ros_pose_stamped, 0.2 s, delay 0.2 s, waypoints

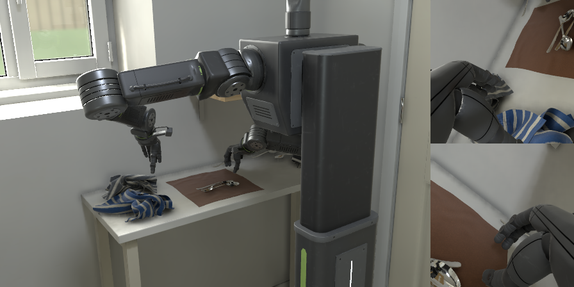R 457 -53 852, 27 5 -96, 96 -7 26, 34, tips 12 16 104, 20 63 105, 6 63 105, -8 34 55, -18 33 50. L 382 281 951, 0 0 -100, -82 57 0, 81, tips 13 10 103, 18 -89 104, 3 -90 105, -11 -90 102, -24 -88 86. Base. Camera -877 833 1420, 82 -50 -29, -53 -85 -3
right_pose: {position: {x: 0.4568, y: -0.0526, z: 0.8516}, orientation: {x: 0.723, y: 0.677, z: 0.117, w: 0.073}}
right_gripper: {position: 0.0342}
right_thumb: {thumb_x: 0.0123, thumb_y: 0.0159, thumb_z: 0.1043}
right_index: {index_x: 0.0197, index_y: 0.0625, index_z: 0.1053}
right_middle: {middle_x: 0.0058, middle_y: 0.0628, middle_z: 0.1054}
right_ring: {ring_x: -0.0084, ring_y: 0.0340, ring_z: 0.0553}
right_little: {little_x: -0.0176, little_y: 0.0332, little_z: 0.0500}
left_pose: {position: {x: 0.3817, y: 0.2813, z: 0.9509}, orientation: {x: 0.463, y: -0.886, z: 0.001, w: 0.001}}
left_gripper: {position: 0.0806}
left_thumb: {thumb_x: 0.0127, thumb_y: 0.0104, thumb_z: 0.1033}
left_index: {index_x: 0.0177, index_y: -0.0890, index_z: 0.1043}
left_middle: {middle_x: 0.0034, middle_y: -0.0895, middle_z: 0.1052}
left_ring: {ring_x: -0.0105, ring_y: -0.0901, ring_z: 0.1021}
left_little: {little_x: -0.0236, little_y: -0.0879, little_z: 0.0857}
base: {forward: 0.0000, left: 0.0000, turn_left: 0.000}

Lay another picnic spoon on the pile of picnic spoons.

right_pose: {position: {x: 0.5152, y: -0.1132, z: 0.8520}, orientation: {x: 0.712, y: 0.691, z: 0.098, w: 0.079}}
right_gripper: {position: 0.0344}
right_thumb: {thumb_x: 0.0124, thumb_y: 0.0157, thumb_z: 0.1044}
right_index: {index_x: 0.0197, index_y: 0.0626, index_z: 0.1053}
right_middle: {middle_x: 0.0058, middle_y: 0.0629, middle_z: 0.1054}
right_ring: {ring_x: -0.0085, ring_y: 0.0340, ring_z: 0.0544}
right_little: {little_x: -0.0173, little_y: 0.0332, little_z: 0.0502}
left_pose: {position: {x: 0.3817, y: 0.2807, z: 0.9511}, orientation: {x: 0.464, y: -0.886, z: 0.001, w: 0.001}}
base: {forward: -0.0002, left: -0.0001, turn_left: 0.000}
